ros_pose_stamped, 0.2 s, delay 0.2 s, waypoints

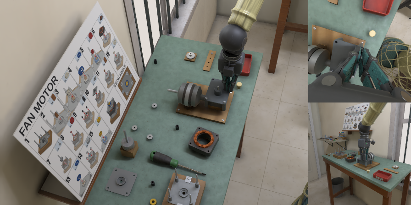R 615 -145 97, -1 0 -100, -100 -1 1, 8. Camera 446 786 1278, 27 -53 -80, -93 -34 -9
pose: {position: {x: 0.6152, y: -0.1452, z: 0.0970}, orientation: {x: 0.711, y: -0.703, z: -0.003, w: 0.002}}
gripper: {position: 0.0076}

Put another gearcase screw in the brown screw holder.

pose: {position: {x: 0.6155, y: -0.1450, z: 0.1034}, orientation: {x: 0.711, y: -0.703, z: -0.002, w: 0.000}}
gripper: {position: 0.0047}
